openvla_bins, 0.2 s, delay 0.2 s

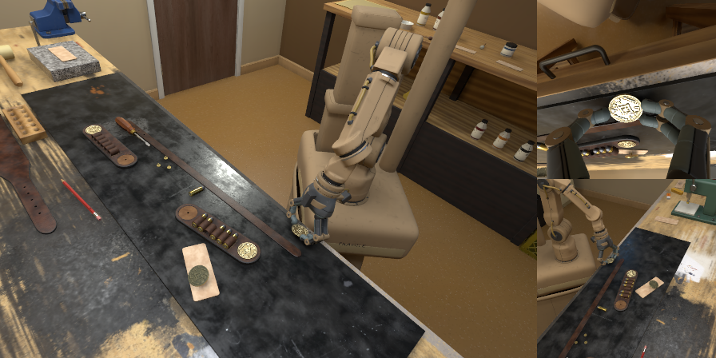R 67 118 734, -39 77 50, 50 63 -59, 33, tips 0 -26 108, 10 23 109, -10 21 109. Camera 583, 11 -74 -67

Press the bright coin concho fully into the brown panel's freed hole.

128 123 124 128 128 128 43 128 129 128 128 127 127 128 128 128
